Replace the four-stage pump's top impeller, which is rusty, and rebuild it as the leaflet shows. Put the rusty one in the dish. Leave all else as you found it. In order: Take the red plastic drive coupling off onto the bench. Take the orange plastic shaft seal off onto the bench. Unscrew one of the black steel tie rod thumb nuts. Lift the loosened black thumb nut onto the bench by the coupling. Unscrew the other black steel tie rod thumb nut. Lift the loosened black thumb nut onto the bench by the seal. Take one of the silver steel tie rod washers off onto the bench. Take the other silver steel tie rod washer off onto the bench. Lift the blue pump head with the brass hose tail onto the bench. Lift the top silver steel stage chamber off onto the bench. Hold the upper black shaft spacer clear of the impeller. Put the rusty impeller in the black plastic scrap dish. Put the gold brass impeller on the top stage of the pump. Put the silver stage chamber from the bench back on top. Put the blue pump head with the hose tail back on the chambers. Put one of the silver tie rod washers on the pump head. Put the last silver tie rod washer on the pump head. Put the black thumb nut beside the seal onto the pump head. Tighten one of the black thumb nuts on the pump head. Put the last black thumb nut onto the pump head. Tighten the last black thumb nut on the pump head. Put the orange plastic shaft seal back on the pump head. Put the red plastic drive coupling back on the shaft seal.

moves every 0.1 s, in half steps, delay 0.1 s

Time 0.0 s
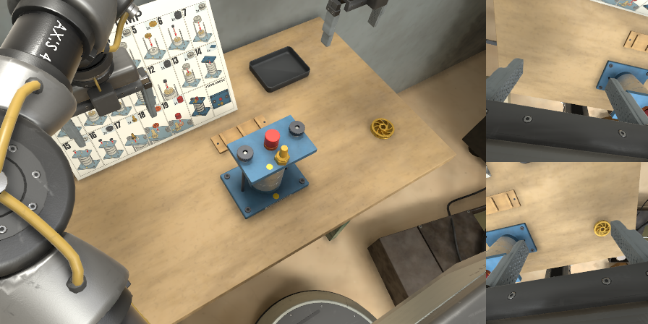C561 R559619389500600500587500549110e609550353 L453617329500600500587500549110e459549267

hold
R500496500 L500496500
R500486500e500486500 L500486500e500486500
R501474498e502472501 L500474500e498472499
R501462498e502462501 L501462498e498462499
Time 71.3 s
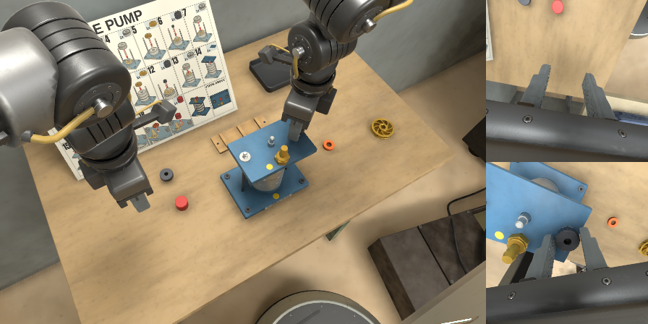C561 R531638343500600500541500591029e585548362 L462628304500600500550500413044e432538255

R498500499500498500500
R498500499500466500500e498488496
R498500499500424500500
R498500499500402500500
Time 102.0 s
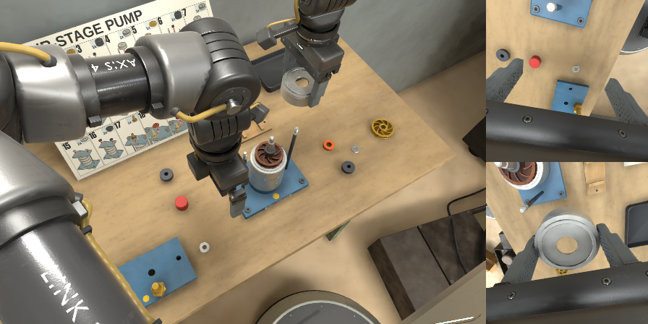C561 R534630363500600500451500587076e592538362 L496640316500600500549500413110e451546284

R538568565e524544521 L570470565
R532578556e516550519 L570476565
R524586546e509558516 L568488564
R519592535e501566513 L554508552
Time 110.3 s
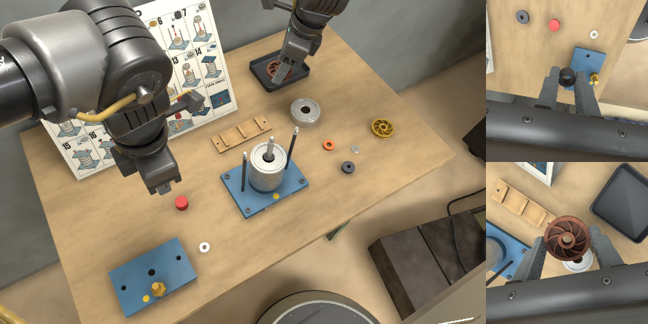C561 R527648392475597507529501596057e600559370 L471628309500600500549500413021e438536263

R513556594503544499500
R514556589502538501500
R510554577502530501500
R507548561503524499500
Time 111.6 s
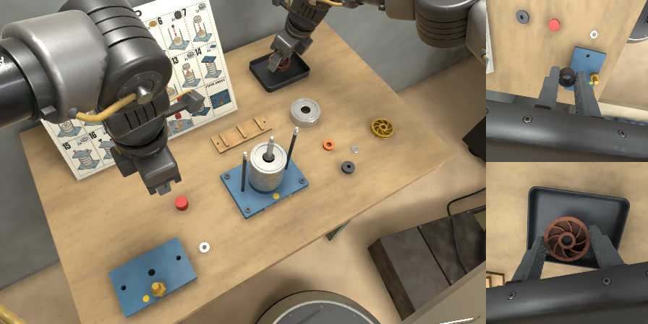C561 R531670420480596517565500576057e583582362 L471628309500600500549500413021e438536263

R502506501
R503508499
R501508498
R500508500
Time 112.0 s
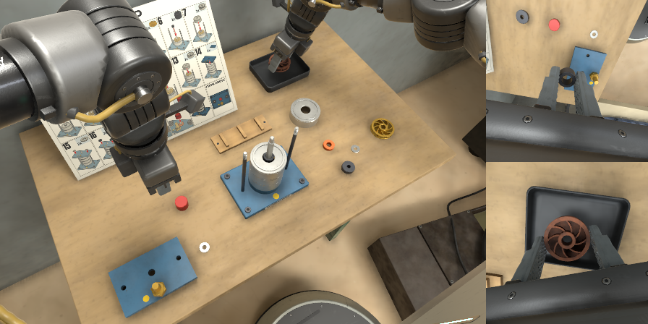C561 R531671420480596517565500576057e583583362 L471628309500600500549500413021e438536263

R500508500
R500508500
R500506500e493506495
R500506500e493506495
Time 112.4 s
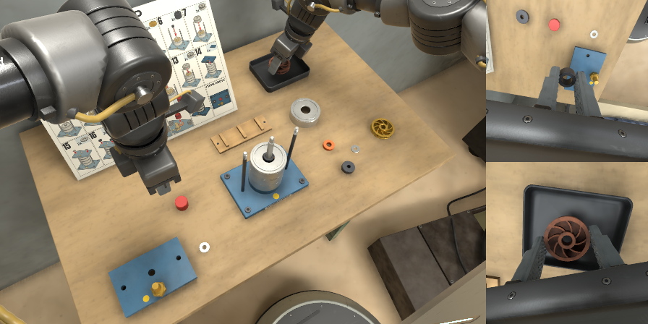C561 R531673420480596517565500576057e581585361 L471628309500600500549500413021e438536263

R500508500e493508495
R501512498e495510497
R500510500e494508498
R500510500e493510495
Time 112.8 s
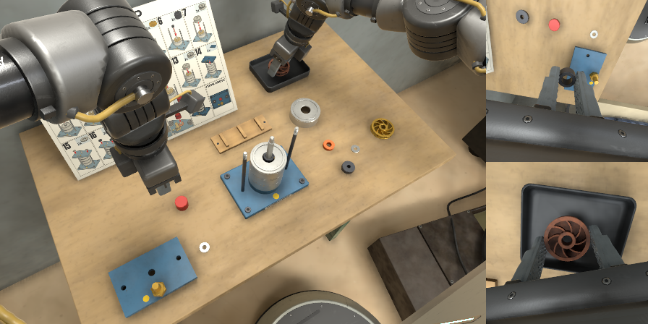C561 R531675420480596517565500576057e580587360 L471628309500600500549500413021e438536263

R500508500e491510496
R500508500e492510494
R500508500e492510494
R501510498e493512493
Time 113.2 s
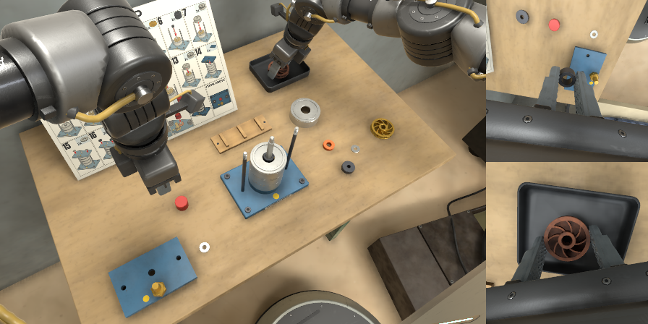C561 R531677420480596517565500576057e578589358 L471628309500600500549500413021e438536263

R500510500e493510493
R500510500e493510493
R500508500e493510493
R500498500
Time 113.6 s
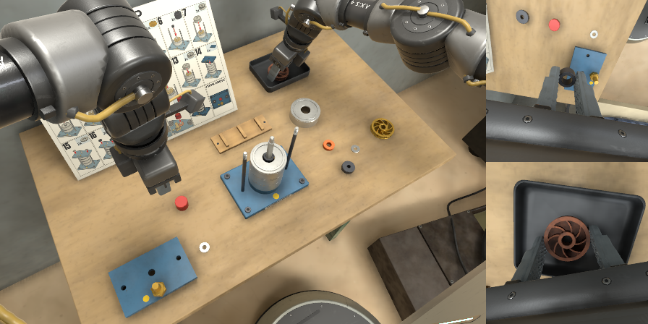C561 R531679420480596517565500576057e577591357 L471628309500600500549500413021e438536263

hold
hold
hold
R501498498
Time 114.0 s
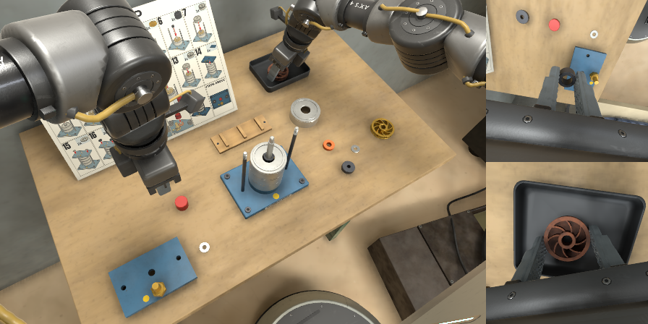C561 R531679420480596517565500576057e577591357 L471628309500600500549500413021e437536263

hold
R500500500500500500514
R500500500500500500510
hold
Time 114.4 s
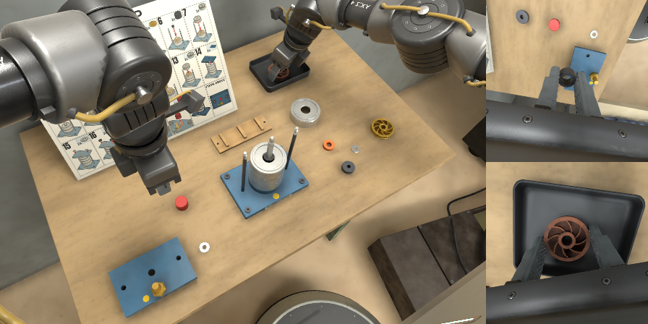C561 R531679420480596517565500576057e577591357 L471628309500600500549500413021e438536263

hold
hold
R500494500
R500484500498500499500
R500470500
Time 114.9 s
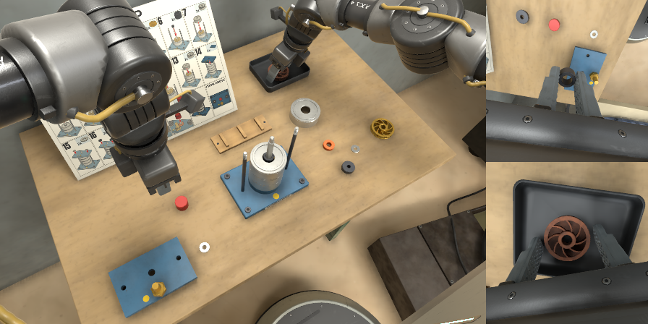C561 R531679420480596517565500576067e577591357 L471628309500600500549500413021e438536263

R501460498
R520464485498494499500
R544470467498482496500
R563474454496472495500
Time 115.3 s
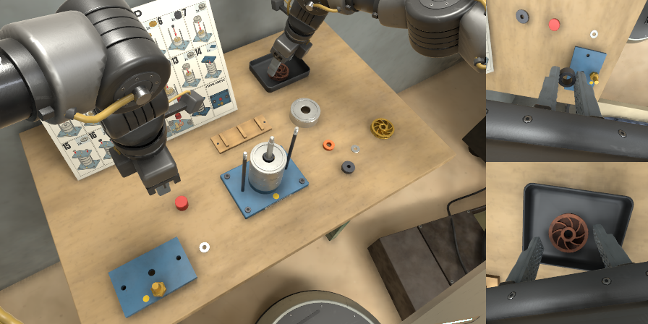C561 R534671418481597516562500578067e590581366 L471628309500600500549500413021e437536263

R577484444495462494500
R586494435494454491500
R588502432495448489500
R591504431493444488500
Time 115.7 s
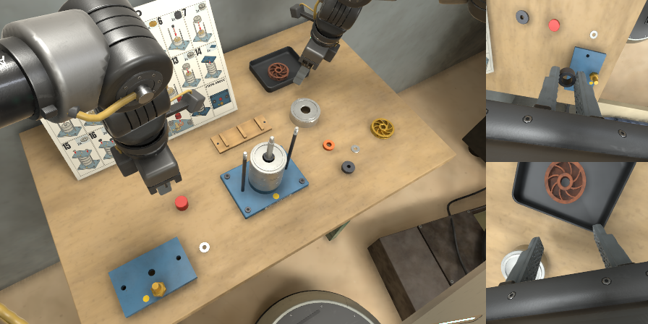C561 R548668408482598509541499591067e608576372 L471628309500600500549500413021e437536263

R594508431495442487500
R592508432497440486500
R591508434497442486500
R592510437499444487500
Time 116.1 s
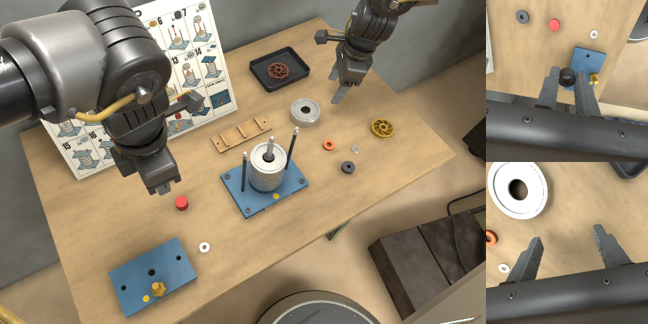C561 R569669392490600501494499600067e629572374 L471628309500600500549500413021e437536263

R588510439501450488500
R584510441500456490500e554488496
R571508449500466493500e544490496
R557506459502476494500
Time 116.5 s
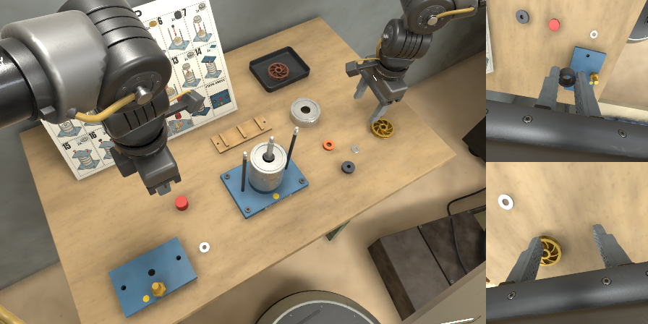C561 R585671380497600499463500593067e639570373 L471628309500600500549500413021e438536263

R543506469501484496500
R529504479499492497500
R514502490
hold
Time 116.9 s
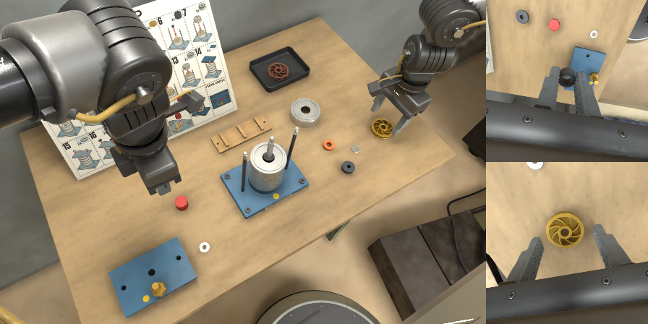C561 R594672373500600500451500587067e646570372 L471628309500600500549500413021e438536263

hold
hold
R500500500500498500507
hold
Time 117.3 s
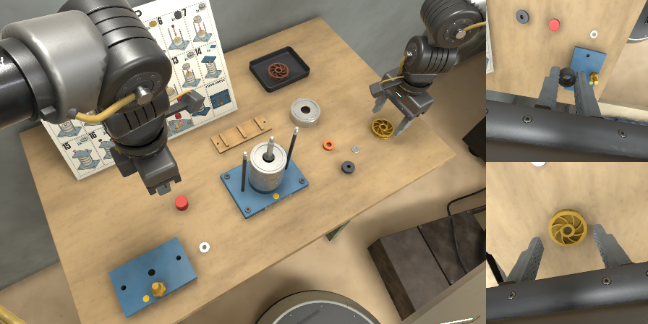C561 R595672373500600500451500587067e646570372 L471628309500600500549500413021e438536263

R500500500500500500500
hold
R500502500
R500510500
R502520501
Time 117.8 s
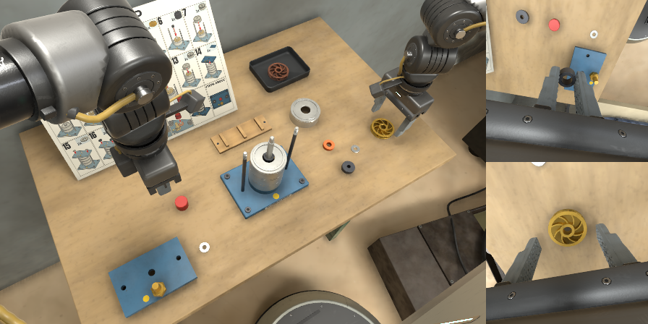C561 R595672373500600500451500587074e646570372 L471628309500600500549500413021e438536263

R502530501
R501532503
R502528501
R500520500
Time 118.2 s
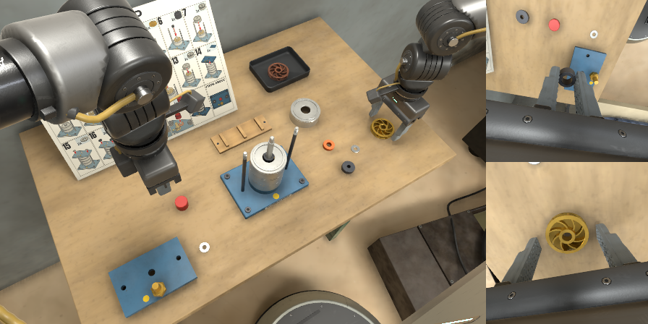C561 R595678373500600500451500587074e645574372 L471628309500600500549500413021e438536263

hold
hold
hold
R500500500500500500472
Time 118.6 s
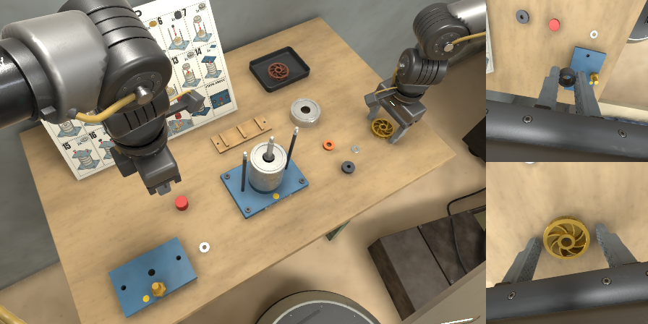C561 R595681373500600500451500587074e645576372 L471628309500600500549500413021e438536263

hold
hold
hold
hold
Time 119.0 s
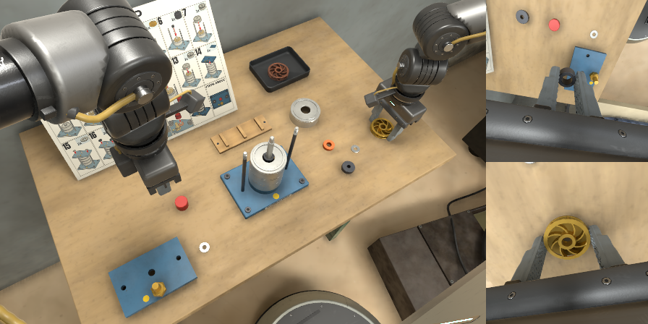C561 R595681374500600500451500587057e645576372 L471628309500600500549500413021e438536263

hold
R501496498
R501486498
R493470495
R475450487e482466505
R457436478
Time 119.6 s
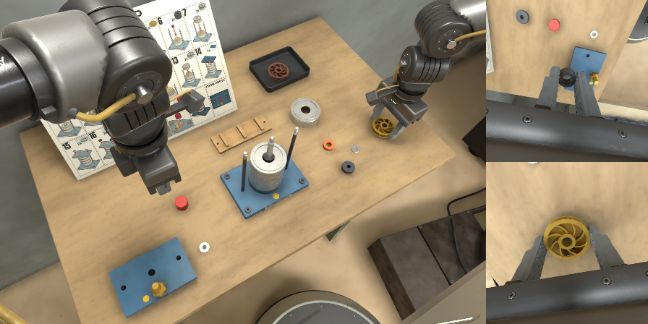C561 R595678373500600500451500587057e645574372 L471628309500600500549500413021e438536263

R438428470
R430430464
R426430464
R426432463e427454501
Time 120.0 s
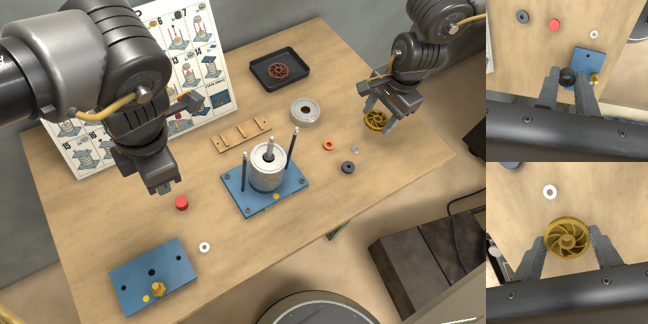C561 R583663367500600500451500587057e636565373 L471628309500600500549500413021e437535264

R422434461e426452498
R422436458e421454492
R421436460e418440485
R419438459e414434477
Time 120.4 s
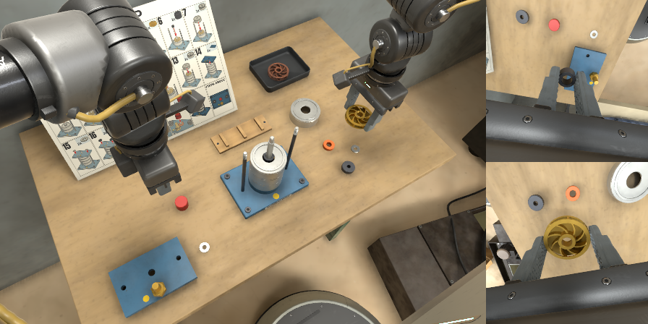C561 R564648358500600500451500587057e615552372 L471628309500600500549500413021e438535263

R419442459e420446475
R419444459e424458472
R417444458e425462468
R417448458e424470465
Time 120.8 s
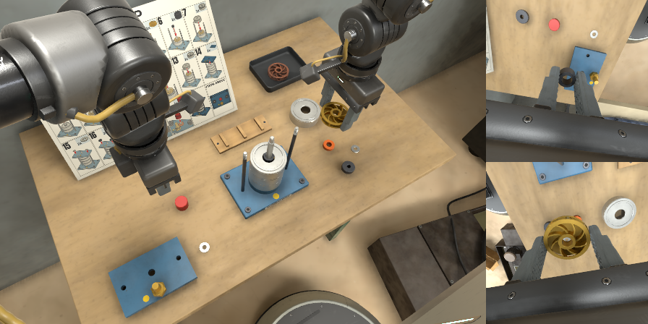C561 R549637351500600500451500587057e602543368 L471628309500600500549500413021e438536263

R414454456e423464457
R413462457e420456447
R415478458e422470447
R427496462e433496459
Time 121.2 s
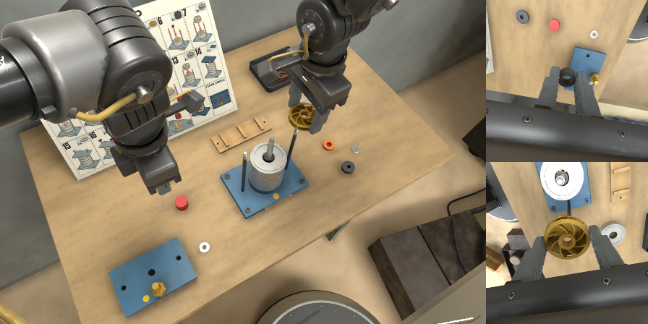C561 R531627341501600500451500587057e585535358 L471628309500600500549500413021e438536263

R450522473e451518476
R475534487
R492534497
R499520502
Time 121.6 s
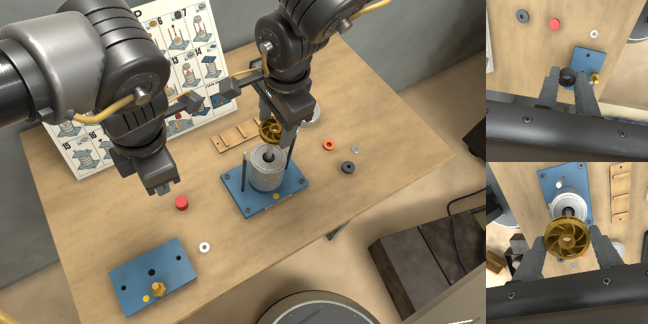C561 R519631335501600500451500587057e573539352 L471628309500600500549500413021e437536263

hold
R501500498
hold
hold
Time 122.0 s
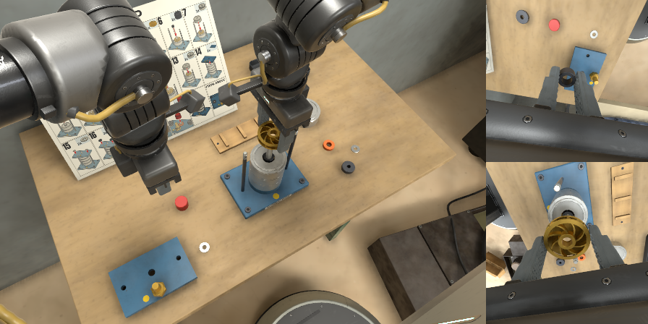C561 R519633336500600500451500587057e573539352 L471628309500600500549500413021e438536263

hold
R501502503
R499504502
R499506502
R500508500
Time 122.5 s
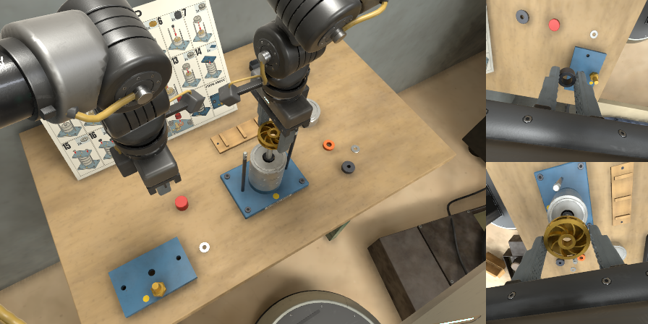C561 R519633336500600500451500587057e573540353 L471628309500600500549500413021e438536263

R500508500
R501508498
R501510498
R501510498
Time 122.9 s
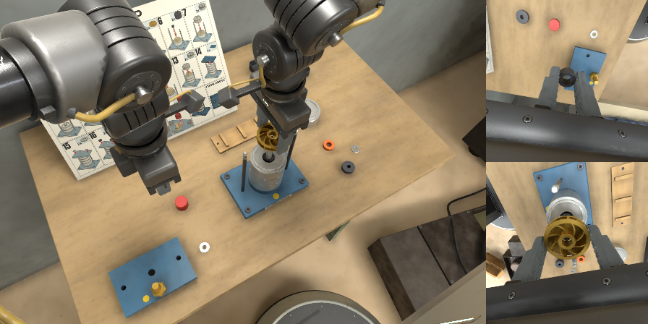C561 R519635336500600500451500587057e572541353 L471628309500600500549500413021e437536263

R500508500
R500508500
R500508500
R500508500
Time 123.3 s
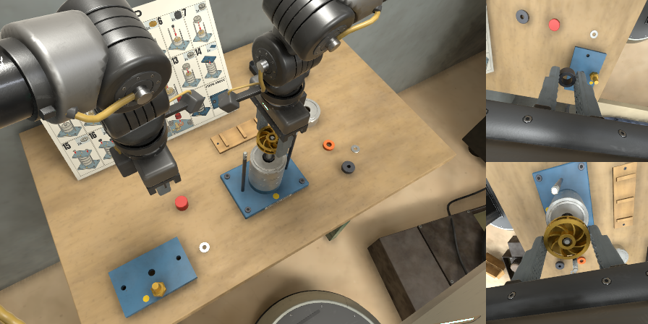C561 R519637336500600500451500587057e572543353 L471628309500600500549500413021e437536263

hold
hold
hold
R501514498
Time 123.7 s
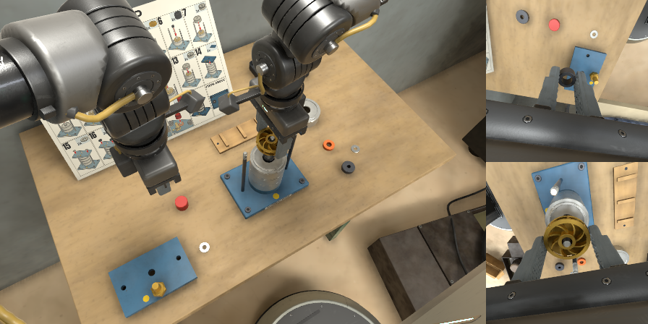C561 R519639336500600500451500587057e572544353 L471628309500600500549500413021e438536263

R501532498
R500546500
R500548500
R500542500
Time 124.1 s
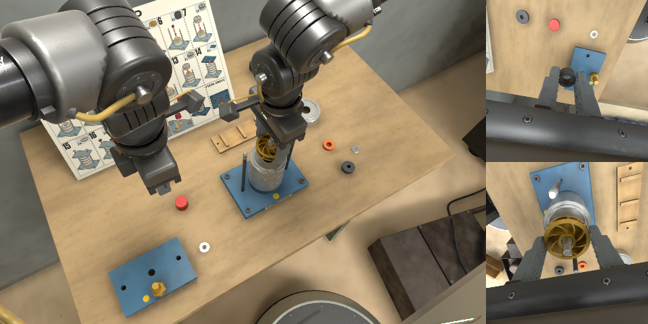C561 R519646336500600500451500587057e570550354 L471628309500600500549500413021e438536263

R500528500
R501514498
hold
hold
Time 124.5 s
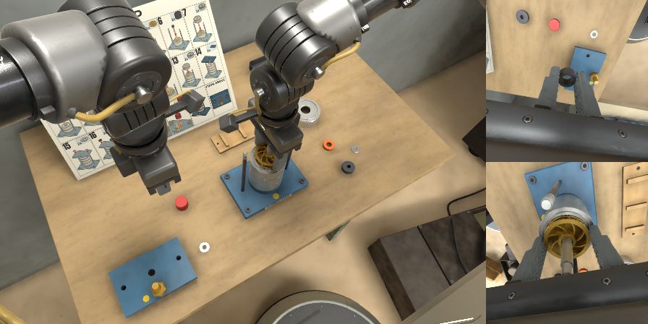C561 R519651336500600500451500587057e570553354 L471628309500600500549500413021e438536263

hold
R500502500500500500538
hold
hold
hold
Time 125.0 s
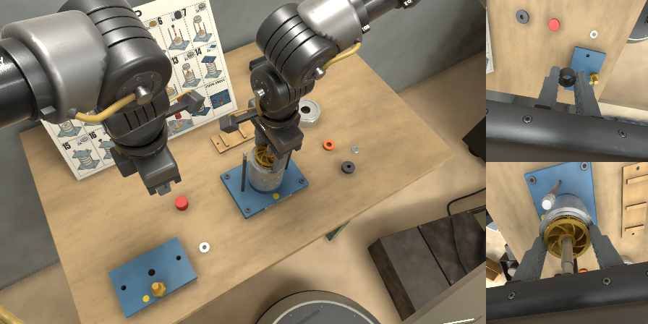C561 R519651336500600500451500587064e570553354 L471628309500600500549500413021e438536263

hold
hold
hold
hold
R502488501e504486501
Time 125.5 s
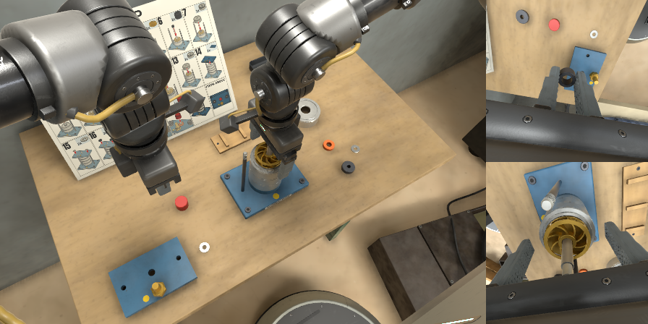C561 R519651336500600500451500587095e570553354 L471628309500600500549500413021e437536263

R502468501e505468496
R500440500 L508498503
R501408498 L518496510
R510402514 L535496519
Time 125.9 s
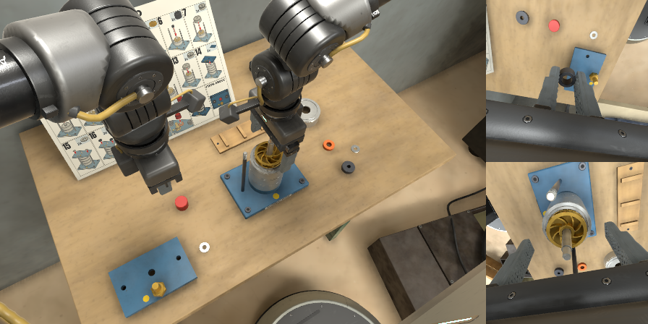C561 R518642336500600500451500587095e571547353 L472628310500600500549500413021e438536264

R525422541 L555496530
R540454569 L569496540
R549486584 L581496548
R551512591e558502532 L587496550e564494566
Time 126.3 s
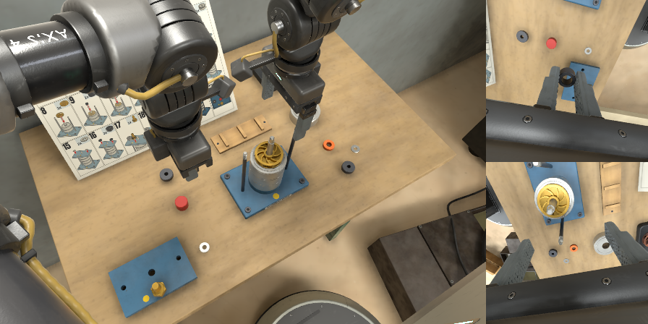C561 R524628346500600500451500587095e580536356 L484627316500600500549500413021e444535272

R551528591e553512532 L585496549e569492562
R547538583e546522529 L582498547
R545548579 L583500545
R543558575 L579504544
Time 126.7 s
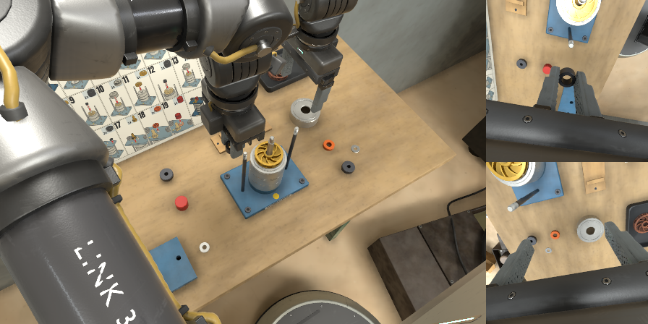C561 R535634365500600500451500587095e591539362 L502627327500600500549500413021e459534286

R539568570 L571508541
R534578560 L559514534
R527584550 L543518525
R520584535 L526522515
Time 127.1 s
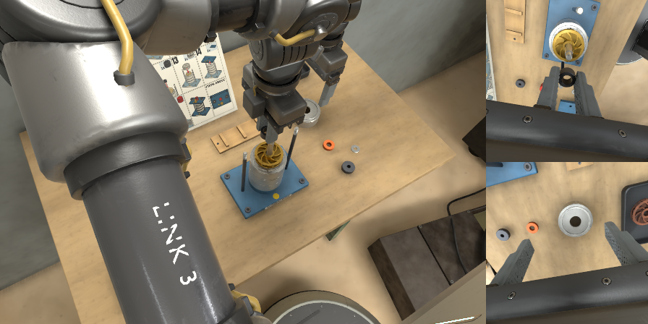C561 R543650379500600500451500587095e596549367 L517629335500600500549500413021e473537295

R511578522 L509522504
R507564512 L500514500
R503548507e501544506
R501530503
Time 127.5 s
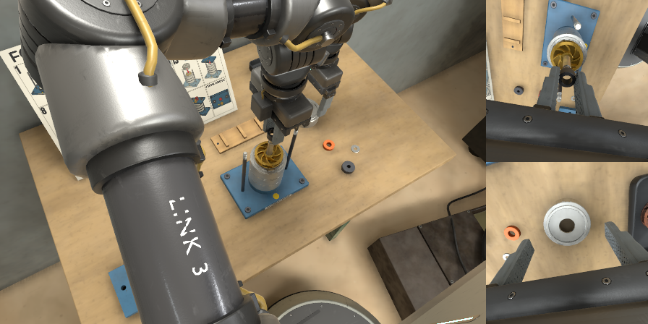C561 R546665384500600500451500587095e596562369 L519633336500600500549500413021e476540298

L501500498
hold
hold
hold
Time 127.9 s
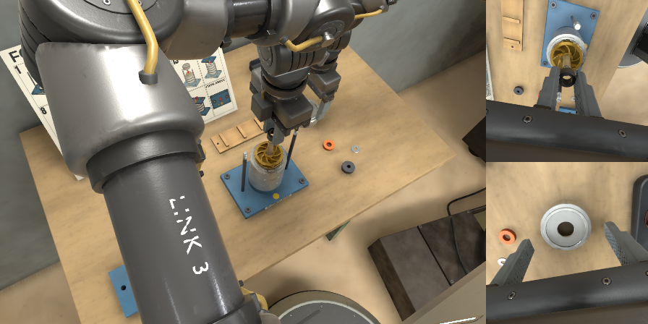C561 R546668384500600500451500587095e596566369 L519633336500600500549500413021e476540298

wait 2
L500500500
L500504500
L500506500
L500508500
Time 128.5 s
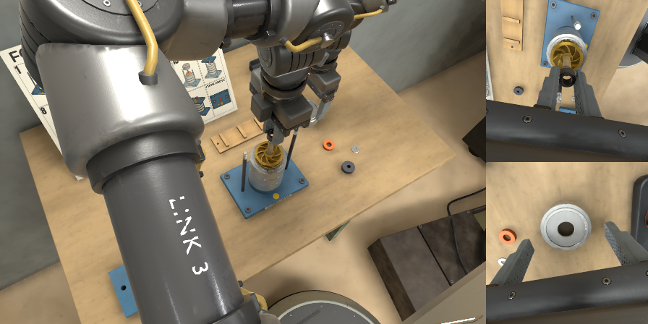C561 R546668384500600500451500587095e596566369 L519634336500600500549500413021e476541299

L500508500
L500510500
L500510500
L500508500
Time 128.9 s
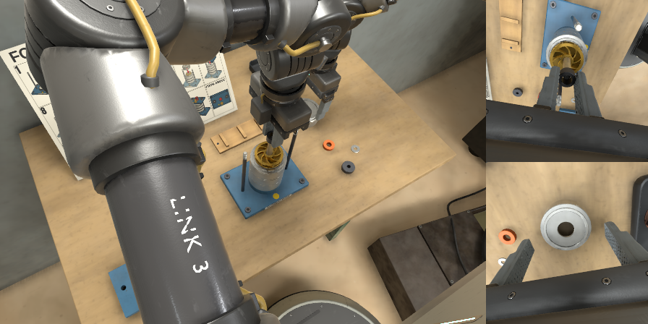C561 R546668384500600500451500587095e596566369 L519636336500600500549500413021e476542299

L500508500
L501508498
L501510498
L500508500
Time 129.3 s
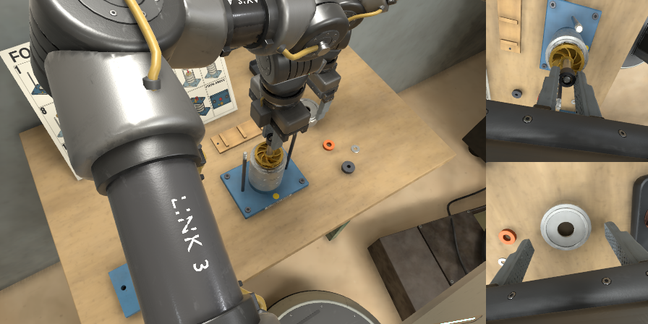C561 R546668384500600500451500587095e596566369 L519637336500600500549500413021e476544299

L500504500
hold
hold
hold
R501514498 L500510500
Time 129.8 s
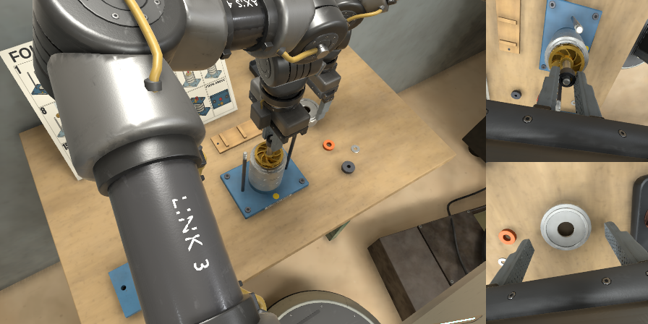C561 R546668384500600500451500587095e596566369 L519638336500600500549500413021e476544300

R501528498 L500524500
R501540498499498502500 L500534500e504518505
R500542500 L500536500
R501540498500500500500 L500530500
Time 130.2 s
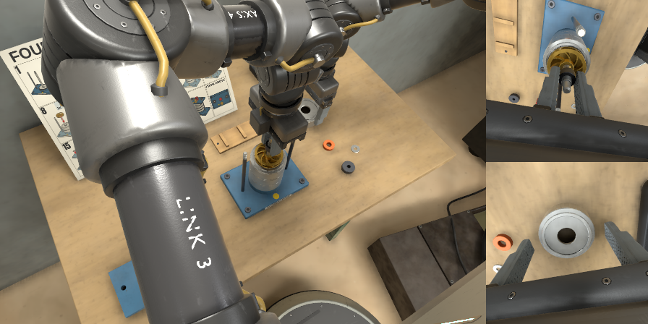C561 R546676384499600500450500587095e596571369 L519645336500600500549500413021e477548301

R500526500 L500520500
R500514500 L498510499
hold
hold
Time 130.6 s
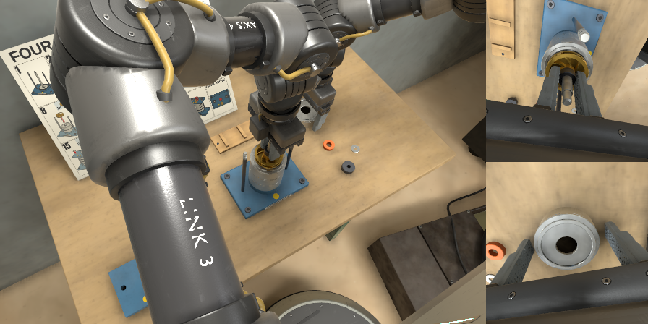C561 R546679384500600500450500587095e595574368 L519647336500600500549500413021e477550301

hold
R500500500500500500469 L501502498500500500540
L501502498500500500540
L500502500500500500540
L500500500500500500540
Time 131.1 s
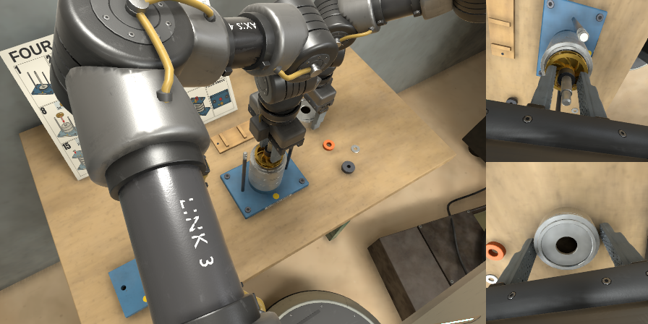C561 R546679384500600500450500587077e595574368 L519648336500600500549500413036e477550301

L500500500500500500540
L501500498500500500540
L500500500500500500530
hold
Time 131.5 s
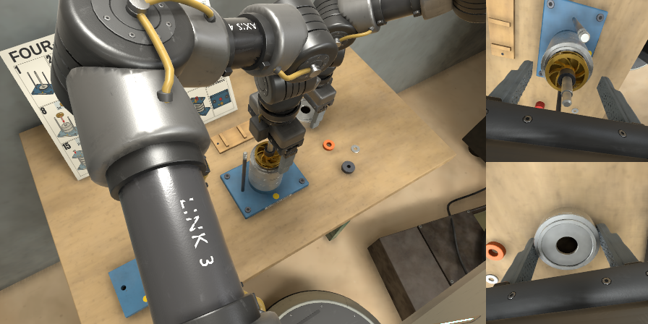C561 R546679384500600500450500587076e595574368 L519648336500600500549500413094e477551301

hold
hold
R498492499 L501490498
R500482500 L501474498
